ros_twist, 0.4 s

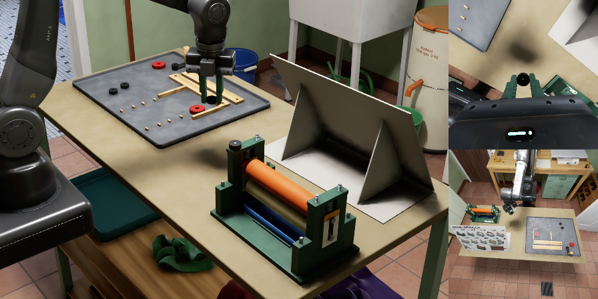R 513 -114 189, 0 1 -100, 67 -74 0, 26. Base. Camera -288 -1275 890, 50 70 -51, 81 -59 -1

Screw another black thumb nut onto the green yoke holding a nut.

twist: {linear: {x: -0.020, y: -0.233, z: 0.045}, angular: {x: -0.01, y: 0.01, z: 0.71}}
gripper: {position: 0.000}
cmd_vel: {linear: {x: 0.000, y: 0.000}, angular: {z: 0.000}}
